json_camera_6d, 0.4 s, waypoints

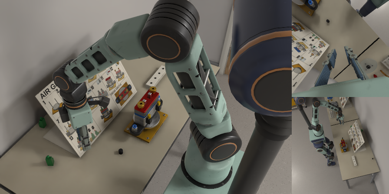R -200 139 1027, -1 69 72, 44 65 -62, 33. Base. Camera 1054, 1 -69 -72
{"arm": {"position": [-0.200, 0.139, 1.027], "rotation": [0.900, -0.305, 0.311, 0.436, 0.651, -0.621], "gripper": 0.033}, "base": [0.000, 0.000, 0.000]}

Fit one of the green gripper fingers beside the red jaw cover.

{"arm": {"position": [-0.200, 0.139, 1.028], "rotation": [0.901, -0.304, 0.311, 0.435, 0.651, -0.622], "gripper": 0.033}, "base": [0.006, 0.026, 0.000]}
